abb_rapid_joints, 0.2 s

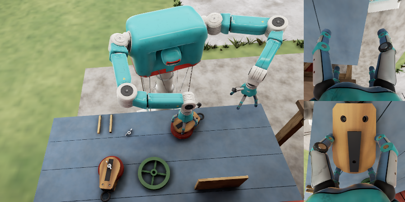R joints 80 24 -78 86 82 -83 105, 444 -30 896, -1 0 -100, 88 -47 -1, 112, tips 0 -63 124, 62 0 124, 0 63 124, -63 0 124. L joints 76 77 -85 113 -88 72 -92, 416 340 928, -1 -1 -100, -79 -61 1, 126, tips 0 72 123, 72 0 123, 0 -72 123, -72 0 123. Torso joints 463. Base. Camera 975 -325 1944, -57 13 -81, 28 96 -4
T_ROB_R: MoveAbsJ [80.0,24.5,-77.8,86.1,82.5,-83.0,105.3], vmax, fine, tool0;
T_ROB_R: g_MoveTo 111.7;
T_ROB_R: Set_thumb [0.0,-62.6,124.0];
T_ROB_R: Set_index [62.1,0.0,123.8];
T_ROB_R: Set_middle [0.0,62.5,123.6];
T_ROB_R: Set_ring [-63.1,0.0,124.0];
T_ROB_L: MoveAbsJ [76.4,77.3,-85.0,112.5,-88.3,72.1,-91.9], vmax, fine, tool0;
T_ROB_L: g_MoveTo 126.1;
T_ROB_L: Set_thumb [0.0,72.4,123.4];
T_ROB_L: Set_index [72.2,0.0,123.4];
T_ROB_L: Set_middle [0.0,-72.2,123.4];
T_ROB_L: Set_ring [-72.3,0.0,123.4];
Set_torso [463.3];
Set_base [0.0,0.0,0.0];

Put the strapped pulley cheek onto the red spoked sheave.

T_ROB_R: MoveAbsJ [79.4,24.1,-78.2,85.8,81.8,-82.3,105.1], vmax, fine, tool0;
T_ROB_R: g_MoveTo 96.9;
T_ROB_R: Set_thumb [0.0,-26.8,122.2];
T_ROB_R: Set_index [8.3,0.0,115.4];
T_ROB_R: Set_middle [0.0,7.9,115.1];
T_ROB_R: Set_ring [-9.3,0.0,116.5];
T_ROB_L: Set_index [72.1,0.0,123.5];
T_ROB_L: Set_middle [0.0,-72.1,123.5];
T_ROB_L: Set_ring [-72.4,0.0,123.3];
